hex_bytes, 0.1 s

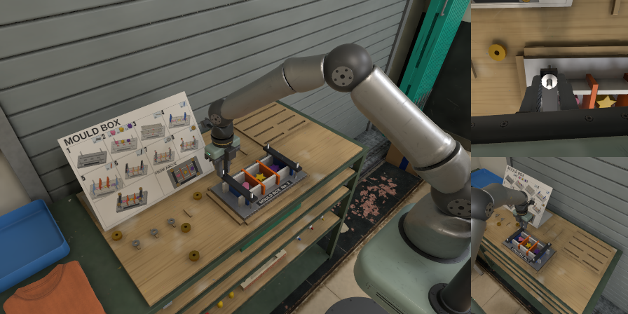R -41 710 773, -1 100 0, 71 0 71, 21. Camera 807, 0 64 77, 100 0 0

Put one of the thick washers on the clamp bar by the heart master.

800800800800800800B67
